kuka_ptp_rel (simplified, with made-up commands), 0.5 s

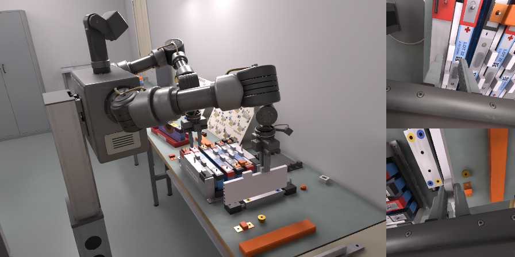R joints 109 48 -120 108 -71 7 -25, 493 -363 183, 0 0 -100, -11 -99 0, 13. L joints 106 -2 -114 113 -61 6 103, 407 14 163, 0 0 -100, 99 -16 0, 28. Torso joints 838. Base. Camera -150 -1124 726, 41 84 -36, 88 -46 -8

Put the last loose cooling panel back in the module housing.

R: PTP_REL {A1 9.04, A2 -11.13, A3 1.19, A4 7.67, A5 1.26, A6 8.28, A7 45.89}
R: GRIP(0.0)
L: PTP_REL {A1 3.05, A2 9.26, A3 -5.32, A4 10.05, A5 3.61, A6 -3.40, A7 -49.02}
L: GRIP(43.8)
